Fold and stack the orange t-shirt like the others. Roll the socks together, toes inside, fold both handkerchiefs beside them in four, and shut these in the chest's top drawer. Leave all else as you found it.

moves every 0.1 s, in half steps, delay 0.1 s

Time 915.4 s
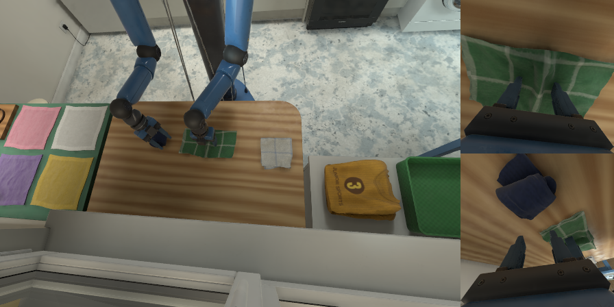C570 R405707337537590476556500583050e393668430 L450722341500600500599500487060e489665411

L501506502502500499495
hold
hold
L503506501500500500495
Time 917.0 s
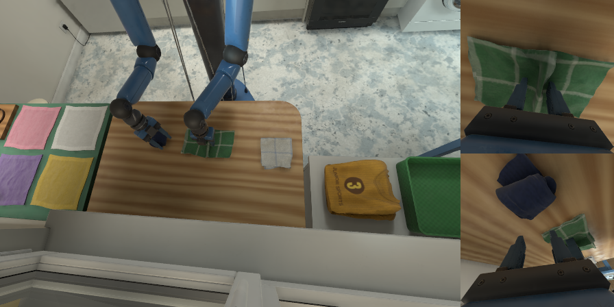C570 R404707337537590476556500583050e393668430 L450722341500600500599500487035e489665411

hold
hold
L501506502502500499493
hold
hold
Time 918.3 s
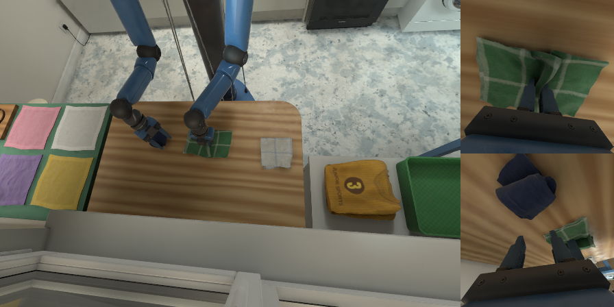C570 R405707337537590476556500583050e393668430 L450722341500600500599500487015e489665411

L501506502500500500500
L501506502500500500495
hold
L503506501500500500497
hold
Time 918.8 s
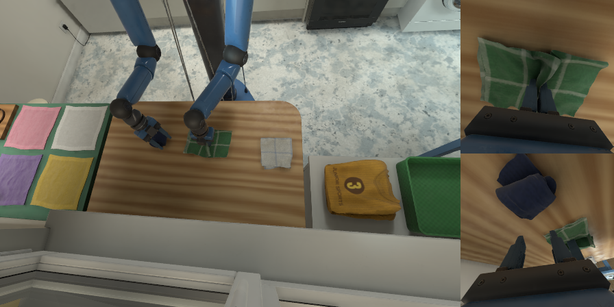C570 R405707337537590476556500583050e393668430 L450722341500600500599500487009e489665411

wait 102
L501502502
L501500502
L503496501
L503490501
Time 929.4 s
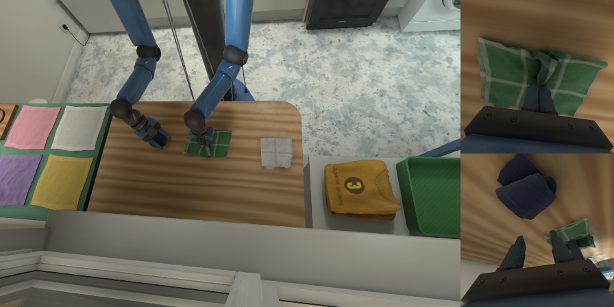C570 R405707337537590476556499583050e393668430 L450722341500600500599500487007e489665411

L500484500
L500482500498500501500
L500482500
L500482500497500499500
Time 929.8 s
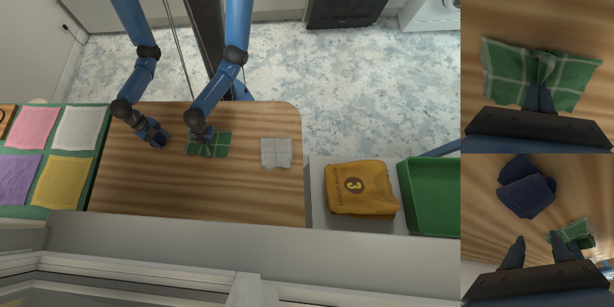C570 R405707337537590476556499583050e393668430 L450719341500600499599500487006e489665411

L499478498497502499500
L500478500497502499500
L502476499496502500500
L502478499496504500500
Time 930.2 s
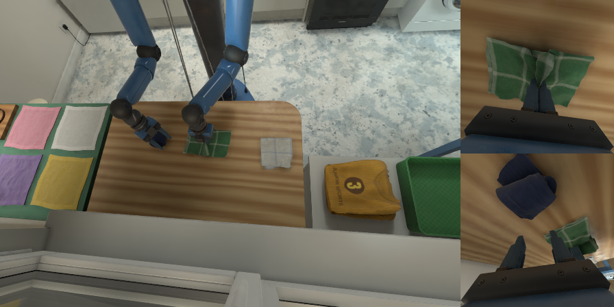C570 R405707337537590476556499583050e393668430 L450714340500600497599500486007e489665412

L499480498496504502500
L500482500496502502500
L502486499
L500490500
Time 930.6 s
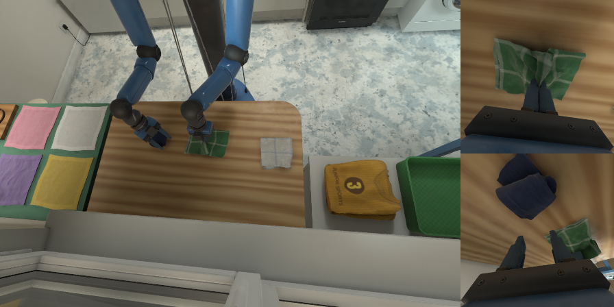C570 R405707337537590476556499583050e393668430 L451710340499600494599500484007e489665412

hold
hold
hold
L500500500498502501500
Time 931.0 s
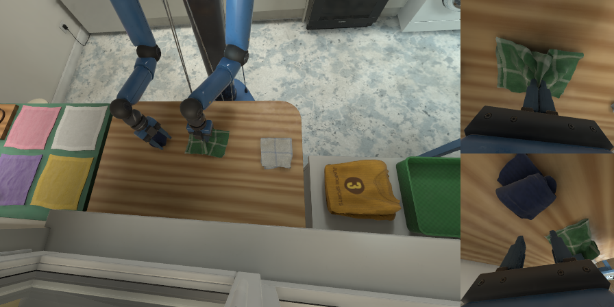C570 R405707337537590476556499583050e393668430 L451709340499600494599500484006e489665412

hold
L500500500500500500500
hold
hold
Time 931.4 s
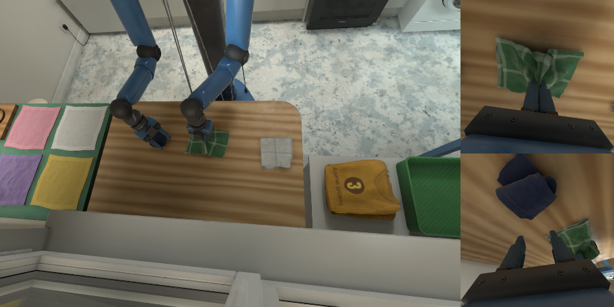C570 R405707337537590476556499583050e393668430 L451709340498600493599500483006e490665413

hold
hold
hold
hold
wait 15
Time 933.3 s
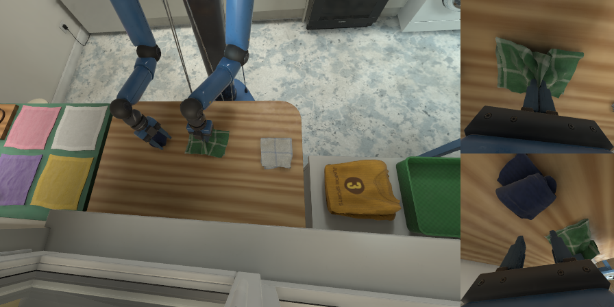C570 R405707337537590476556499583050e393668430 L451709340498600494599500483006e489665413

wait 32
L500498500
L500494500
L500490500497500499500
L500488500
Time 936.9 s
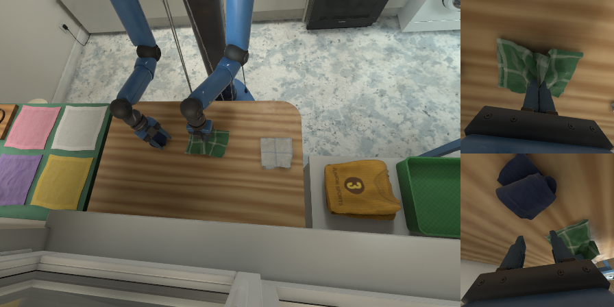C570 R405707337537590476556499583050e393668430 L451708340499600493599500483007e489665412

L500486500498502501500
L500484500496502502500
L500484500
L500486500497502499500
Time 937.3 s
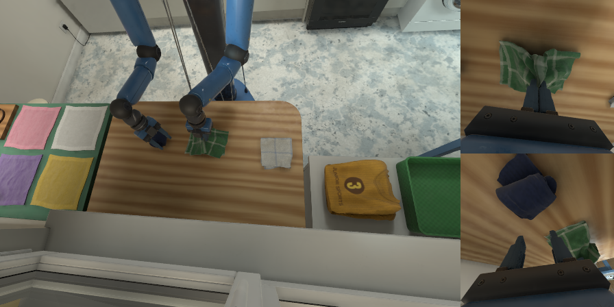C570 R405707337537590476556499583050e393668430 L451705340498600491598500482007e490666413

L500490500
L500496500
hold
hold
L500498500
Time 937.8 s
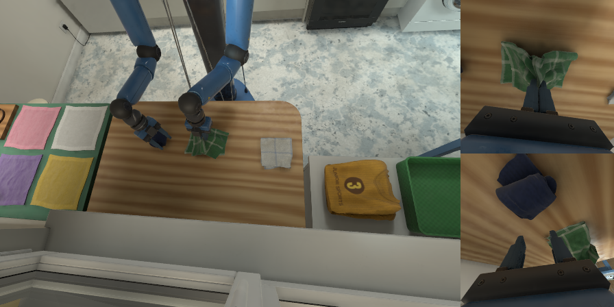C570 R405707337537590476556499583050e393668430 L451703340498599490598500481007e489666413

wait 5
L500504500
L500508500
L501512502503498501500
L501514502504498500500
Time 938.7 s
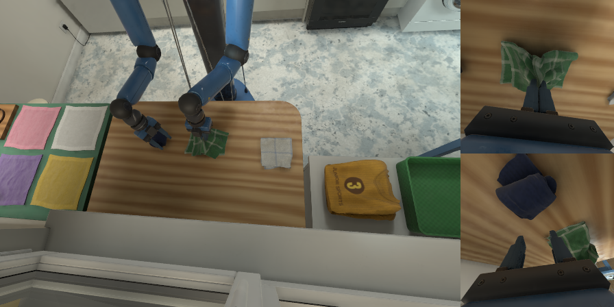C570 R405707337537590476556499583050e393668430 L450704340498599490598500481007e490666413

L501516502504498500500
L501520502504498500500
L501522502504498500500
L501522502504498498500
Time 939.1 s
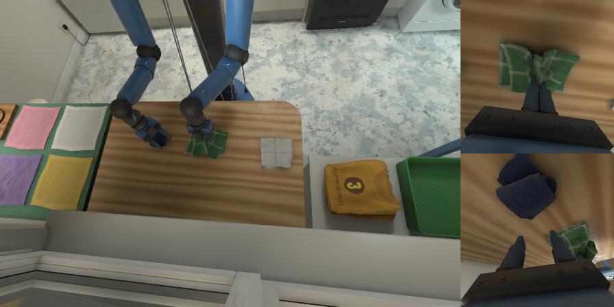C570 R405707337537590476556499583050e393668430 L451708340499600494599500483007e489665413

L501522502504498498500
L499522503504498500500
L498522501504498500500
L500522500504498498500
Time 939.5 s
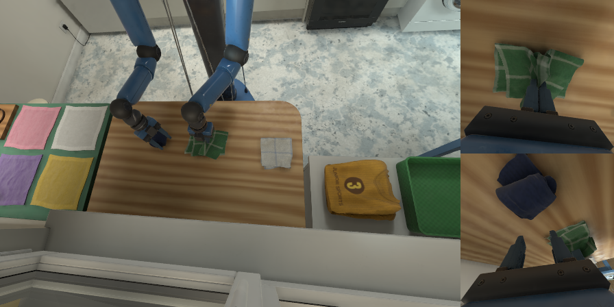C570 R405707337537590476556499583050e393668430 L451713341499600497599500485007e489665412

L501520502502498499500
L499518503503498501500
L498516501
L500514500
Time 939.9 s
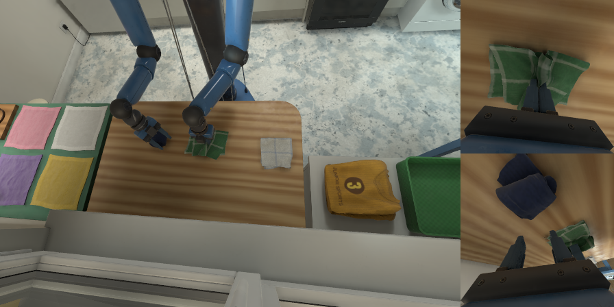C570 R405707337537590476556499583050e393668430 L451718341500600499599500486007e489665411

L500510500502500499500
L501508502
hold
hold
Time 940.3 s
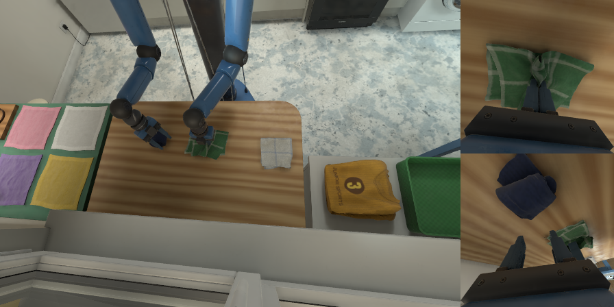C570 R405707337537590476556499583050e393668430 L450720341500600500599500486007e489665411

hold
L498500501
hold
hold
hold
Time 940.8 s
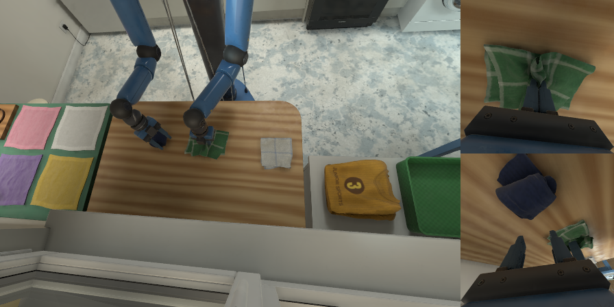C570 R405707337537590476556499583050e393668430 L450720341500600500599500486007e489665411

L500500500500500500516
hold
hold
hold
hold
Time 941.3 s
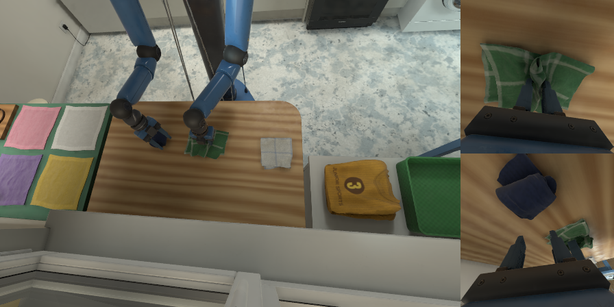C570 R405707337537590476556499583050e393668430 L450720341500600500599500486023e489665411

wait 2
L500494500
L500488500
L502484499
L502480499
R503500501 L503476501
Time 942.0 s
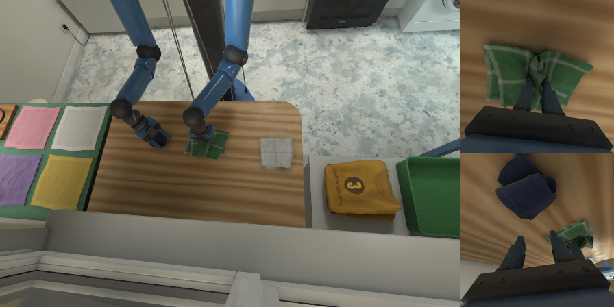C570 R405707337537590476556499583050e393668430 L451718341500600500599500486023e489665411

R508500503 L505476502
R516502505501496502500 L512478501
R524504508502490504496 L517480498500500500496
R532506510503484505500 L521484498
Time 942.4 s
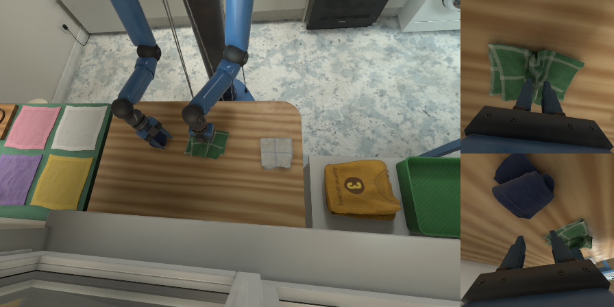C570 R406707338537590476555499583050e393668430 L452713341500600500599500486023e489665411

R539506511503480505494 L526488498500500500494
R542508512503478505500 L528490497
R545508513503480505500 L527494500
R544510511502484504500 L525500501
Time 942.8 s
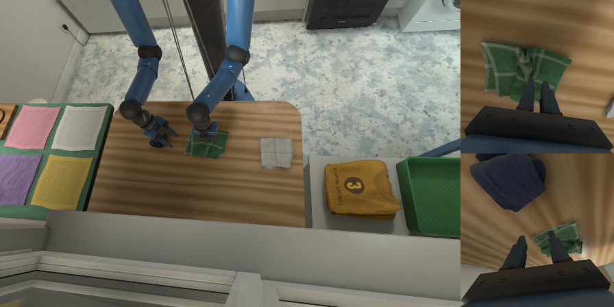C570 R414709340536592483543500590044e394668429 L457710340500600500599500486017e491665411

R543510509501486502497 L524506499500500500496
R542510508500486500500 L521510498
R541510506499488498500 L520510499
R534510505499490498500 L517510498
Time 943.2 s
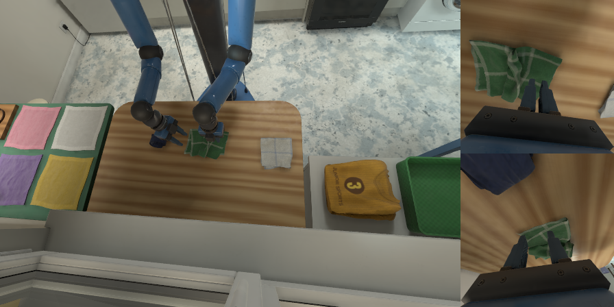C570 R424711342535593488532500595041e396668428 L462711340500600500599500486013e493666413

R530508505500490500500 L513508498
R522506504 L511506499
R517504502500496500500 L509504500500500500503
hold
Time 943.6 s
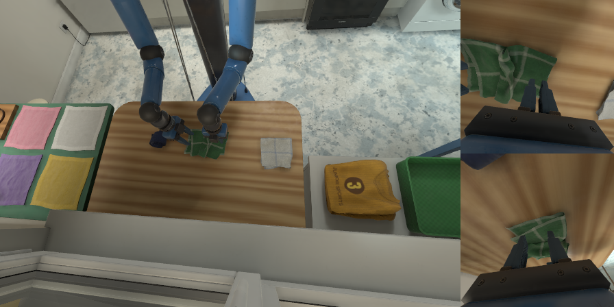C570 R431713343536593490526500597041e397668427 L466713339500600500599500486013e494666413

L501500502
L500500500500500500495
hold
hold
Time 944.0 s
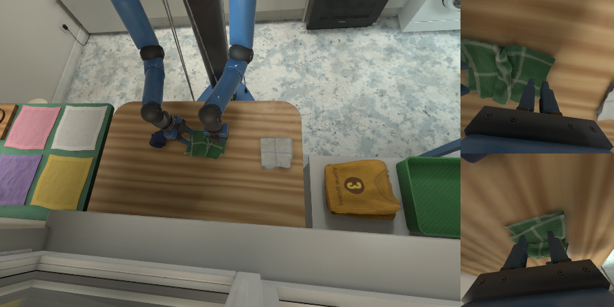C570 R432713343537593491525500597041e397668427 L466714340500600500599500486016e494666414

hold
hold
hold
R504502500 L498502501
R508504498500498500500 L496506500
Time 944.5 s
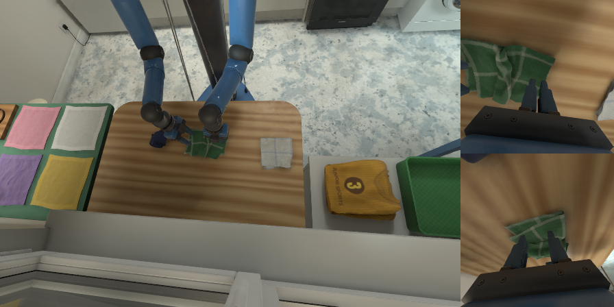C570 R432714343537593491525500597041e397668427 L466714339500600500599500486011e494666414

R512508496500494500500 L494512496
R516512496500492500500 L490518494
R519516497500492500500 L490522494
R516518496500494500500 L491522496
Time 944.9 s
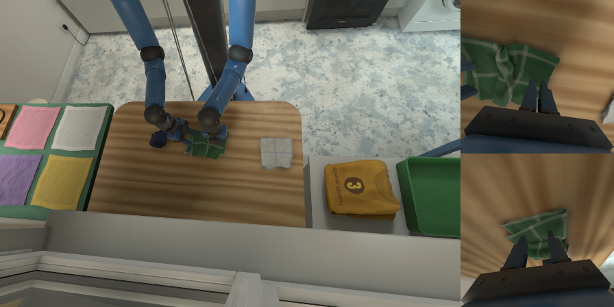C570 R435716342537593493521500598041e398667425 L464717339500600500599500486011e493666413

R510518497 L495520498
R504516500 L499518498
R500512500 L504512498
R495510503 L506510499
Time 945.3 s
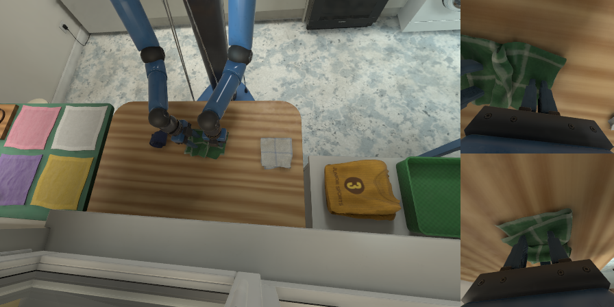C570 R437720342537593493519500598041e399667424 L464721338500600500599500486011e493666412

R487506502500500500497 L512506501
R483502502500498500509 L517504502
R481502503 L519504502
R481502503500500500500 L521504501
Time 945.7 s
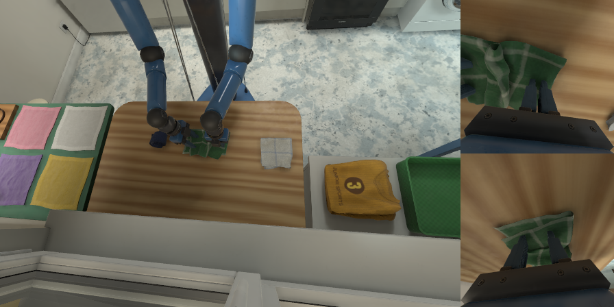C570 R434720342537593493518500598041e398667425 L466722338500600500599500486011e494666413

R479502504 L521504501
R479502504 L520504503
R479502504 L520504503
R479502504 L521504501
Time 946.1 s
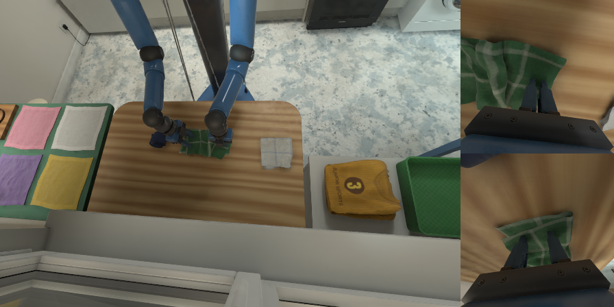C570 R430720343537592493518500598040e397667426 L470722338500600500599500486011e495666414

R480502501 L521504501
R480502501 L519504502
R483502502 L516504501
R486502503 L516504501
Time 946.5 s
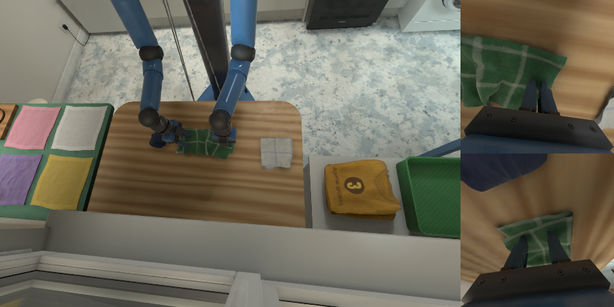C570 R426720343537592493518500598040e396668427 L474722338500600500599500486011e496667415

R488502504 L513504503
R492502502 L508504503
hold
hold
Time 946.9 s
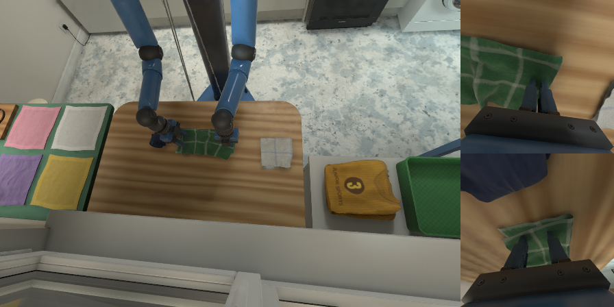C570 R424720344537592493518500598040e396668428 L476722338500600500599500486011e497667415

hold
L503504501502498499500
R498502501500502500500 L504504503502496499500
R498502501500504500500 L504504503500494500500
R496502502 L505504504500492500500
R496502502503504501500 L505504506500490500500
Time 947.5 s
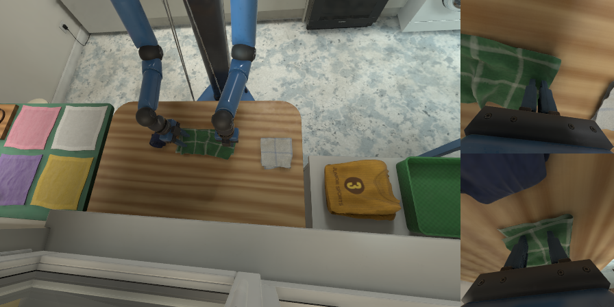C570 R424720344538592492519500598040e396668428 L476722338500600500599500489011e497667415

R496502502503506501500 L507504505502488499500
R495502503500506500500 L507504505502486499500
R494504501500506500500 L507504505500486500500
R495502503500506500500 L507504505500488500500
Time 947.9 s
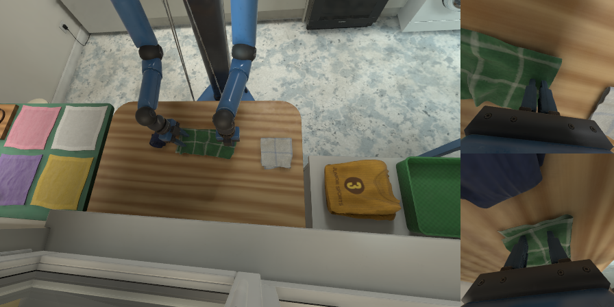C570 R423720344537592491523500597040e396668429 L477722339500600500600500497011e497667416

R495502503501506502500 L506504504502490499500
L505504504502492499500
hold
hold
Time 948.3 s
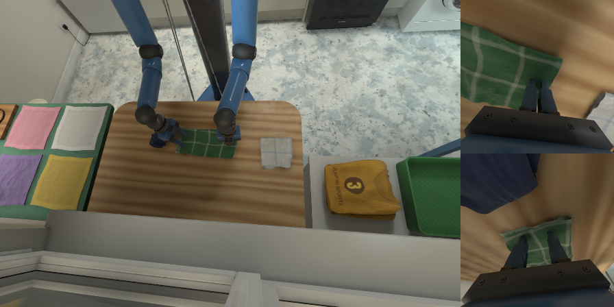C570 R422720344537593490526500597040e396668430 L478722339500600500600500505011e497667417

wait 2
R498498501 L503500501
R497492499 L501494502500500500504
R495486498500502500500 L496488502
R490480498 L489484501500502500507
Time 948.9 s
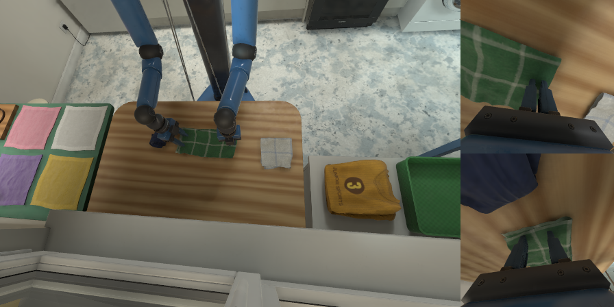C570 R421719344536593490526500596040e395668430 L478721339500600500600500505011e498667417

R482476496500508500500 L479480499500506500500
R473472491500514500503 L470480498500510500516
R465472489500520500500 L459484499502512499500
R460474484500524500505 L452490498502514499508
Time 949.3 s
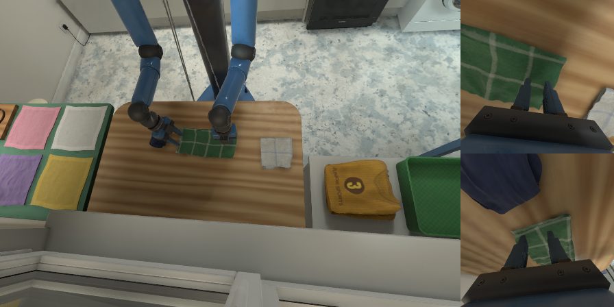C570 R417714343536593487534500594040e395668430 L473717339500600500600500500027e496667416

R460478484501524497500 L449494497500514500500
R463480485498522496504 L449496497500512500506
R470484486498516496500 L453502500500512500500
R477486490497512495500 L455506500501510502504
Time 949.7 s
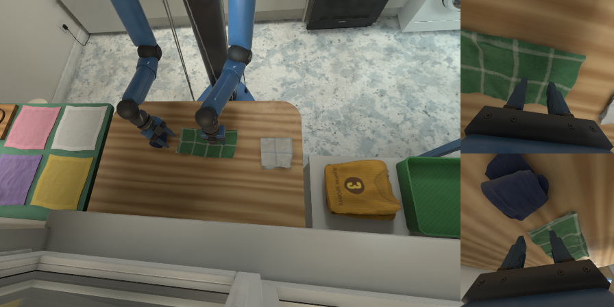C570 R408709340535592481550500587048e394668430 L462716339501600500600499490041e493666412

R481490489497510495500 L461506498499508503500
R486494491497510495500 L466506499498506501500
R489494492 L475506499500504500500
R494496496497504499503 L482504500500504500500
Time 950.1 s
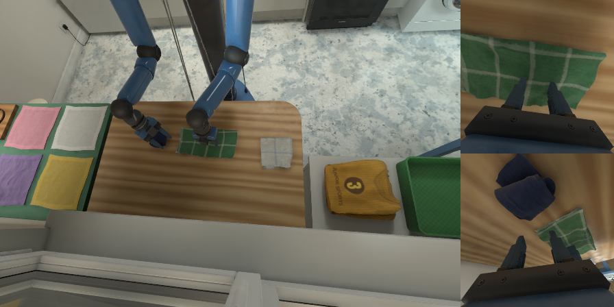C570 R405707338537590476556499583048e393668430 L454718339500600500599500484045e490665410

R496498497 L491502500
R500500500500500500500
L500500500
R500500500
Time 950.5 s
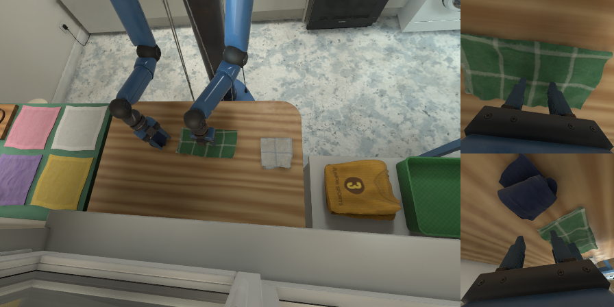C570 R404707337537590475557500582051e393668430 L452718339500600500599500483045e489664409

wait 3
L498500501
L498504501
L498508501
L498510501500500500497
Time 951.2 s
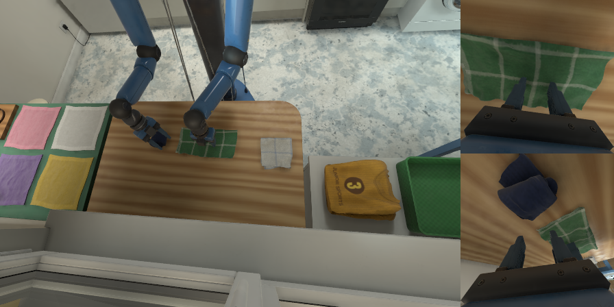C570 R404707337537590475557500582051e393668430 L452719339500600500599500483045e488664409

L499512503
L499514503
L498512501
L500508500
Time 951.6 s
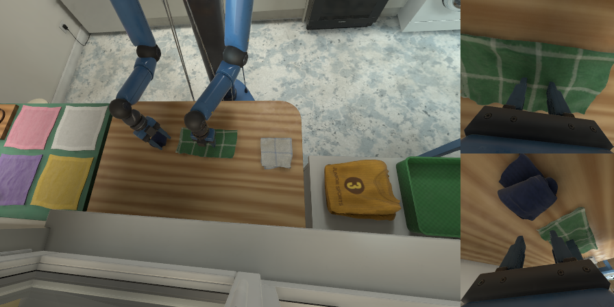C570 R404707337537590475557500582051e393668430 L451722339500600500599500483042e489664410

L500504500
hold
L500506500
hold
hold
L500506500500500500494
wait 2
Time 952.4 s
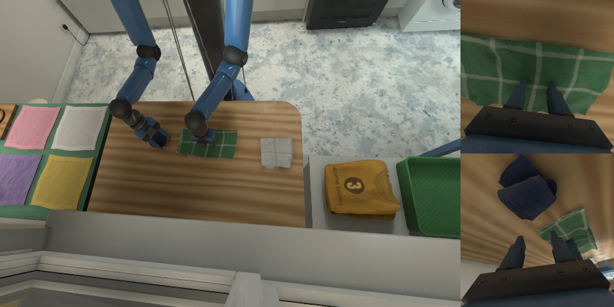C570 R404707337537590475557500582051e393668430 L451722339500600500599500483042e488664409

hold
L501506502502500499497
hold
L501506502500500500495
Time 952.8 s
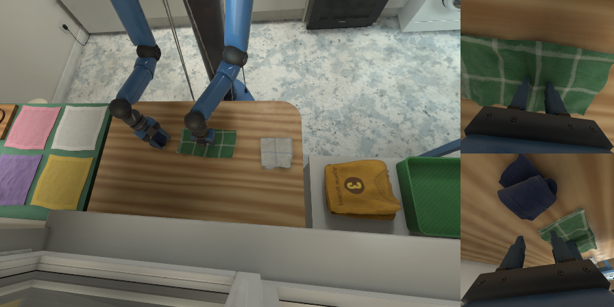C570 R404707337537590475557500582051e393668430 L451722339500600500599500483033e488664409

hold
hold
hold
L503506501500500500493
hold
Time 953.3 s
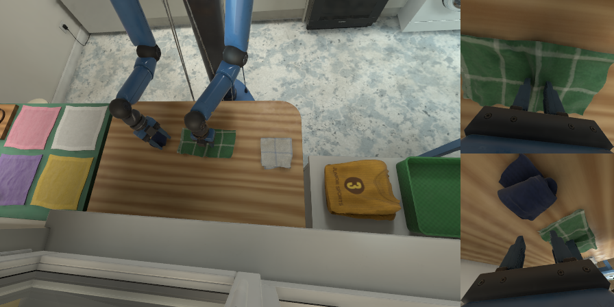C570 R404707337537590475557500582051e393668430 L451722339500600500599500483028e488664410

hold
hold
L500506500502500499493
hold
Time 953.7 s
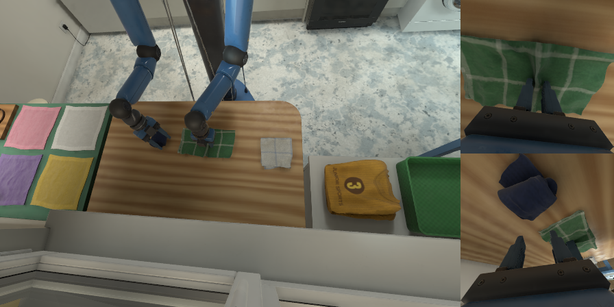C570 R404707337537590475557500582051e393668430 L451722339500600500599500483016e489664410

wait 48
L501506502500500500494
hold
hold
hold
hold
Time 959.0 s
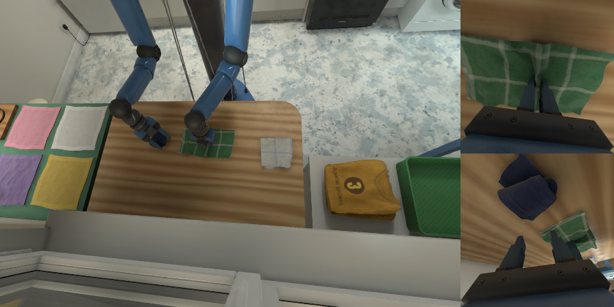C570 R404707337537590475557500582051e393668430 L451722339500600500599500483015e488664409

hold
L503506501500500500495
L503506501500500500495
hold
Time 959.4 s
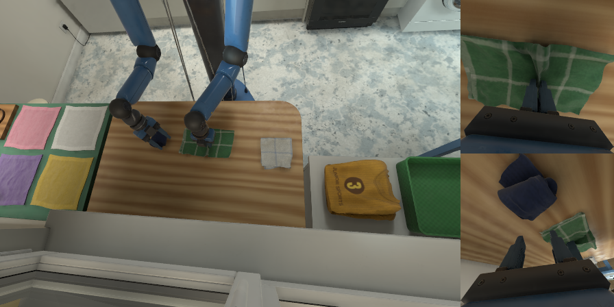C570 R404707337537590475557500582051e393668430 L451722339500600500599500483009e488664410

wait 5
L503504501
L503502501502500499510
L501500502502500499507
L500498500
